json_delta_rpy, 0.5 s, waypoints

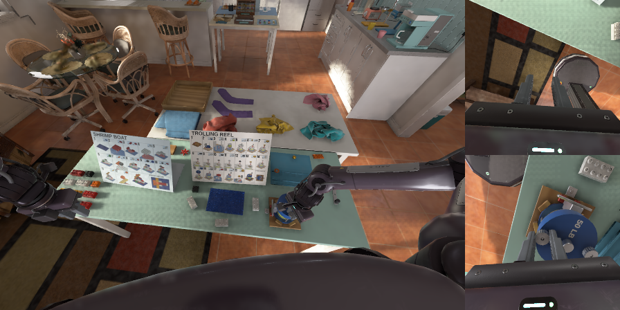R 320 -298 132, 0 0 -100, 98 19 0, 23. L 369 450 322, 0 0 -100, 4 -100 0, 31. Base. Camera 129 -10 853, 60 -9 -79, -15 -99 0

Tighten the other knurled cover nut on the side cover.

{"right": {"position": {"x": -1.1, "y": -0.2, "z": -0.5}, "rotation": {"roll": -0.1, "pitch": 0.0, "yaw": -59.5}, "grip": 0.13}, "left": {"position": {"x": -0.1, "y": -0.2, "z": 0.1}}, "base": {"forward": 0.0, "left": -0.1, "turn_left": 0.0}}
